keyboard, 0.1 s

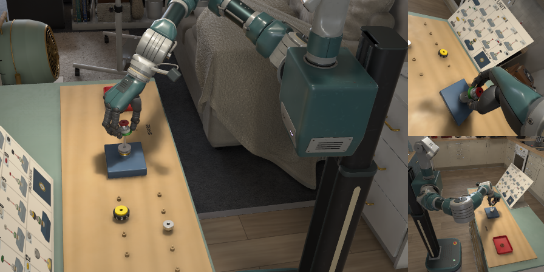R -149 772 1096, 0 100 0, -74 1 -68, 31, tips 16 23 124, 24 68 125, 7 70 126, -10 42 58, -22 41 52. Base. Camera 894, 4 58 81, 100 -7 0

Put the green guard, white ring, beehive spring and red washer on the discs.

> f4 x15
